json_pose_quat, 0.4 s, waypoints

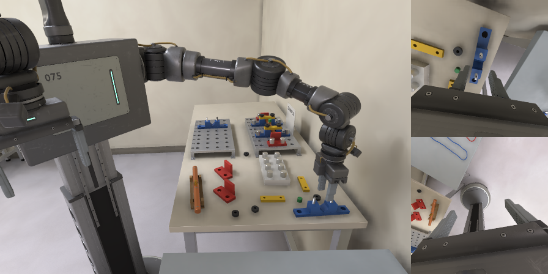R 352 -160 389, 0 0 -100, 0 -100 0, 110. L 607 493 91, 0 -1 -100, 74 -67 0, 44. Camera 803 -197 611, -67 61 -43, 69 72 -6
{"right": {"position": [0.352, -0.160, 0.389], "rotation": [0.001, -1.000, 0.000, 0.000], "gripper": 0.110}, "left": {"position": [0.607, 0.493, 0.091], "rotation": [0.003, 0.915, 0.404, -0.002], "gripper": 0.044}}

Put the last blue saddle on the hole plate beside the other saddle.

{"right": {"rotation": [0.001, -1.000, 0.001, 0.000]}, "left": {"position": [0.605, 0.495, 0.015], "rotation": [0.002, 0.914, 0.406, 0.000]}}
